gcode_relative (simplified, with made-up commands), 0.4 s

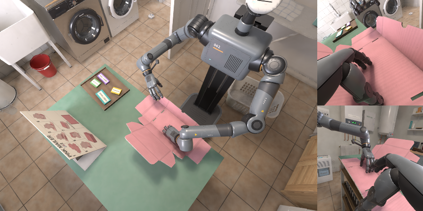R 373 -249 121, -10 62 -78, 78 53 33, 96, tips 17 -12 122, 29 103 124, 6 105 124, -18 105 121. L 529 -21 20, -16 -2 -99, 10 99 -3, 80, tips 17 1 124, 28 -95 125, 6 -96 125, -17 -95 121. Base. Camera 834 98 1124, -33 -26 -91, -61 79 -1

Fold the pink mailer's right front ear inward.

T1 G91 G1 X1.5 Y13.8 Z-59.1 A6.7 B-2.1 C8.8 S66.6
T1 M100 (thumb) 0.2 14.4 0.6
T1 M100 (index) -1.4 -11.3 0.4
T1 M100 (middle) 0.0 -15.8 0.0
T1 M100 (ring) 1.4 -16.3 0.0
T2 G91 G1 X0.2 Y-0.5 Z1.8 A0.0 B0.0 C0.0 S65.1
T2 M100 (middle) 0.0 1.1 0.8
